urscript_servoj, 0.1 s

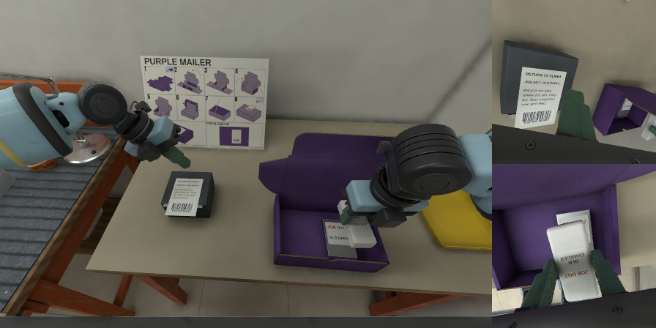R joints 114 59 -97 134 80 -84 76, 379 -234 145, 12 -1 -99, 0 -100 1, 45. L joints 105 48 -86 100 101 -63 48, 522 152 160, 7 -51 -86, -1 -86 51, 0. Torso joints 443. Base. Head 0 49. Camera 172 0 553, 66 0 -75, 0 -100 0
servoj([1.9877, 1.0241, -1.6993, 2.3442, 1.3894, -1.4680, 1.3351]) # right
rq_move(152) # right
servoj([1.8268, 0.8434, -1.5053, 1.7506, 1.7677, -1.0927, 0.8391]) # left
rq_move(255) # left
set_torso([0.443])
set_base([0.000, 0.000, 0.0000])
set_head([-0.0002, 0.8489])

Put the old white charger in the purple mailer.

servoj([1.9596, 0.8316, -1.6961, 2.2709, 1.3661, -1.4725, 1.5384]) # right
rq_move(165) # right
servoj([1.8272, 0.8446, -1.5046, 1.7524, 1.7681, -1.0923, 0.8396]) # left
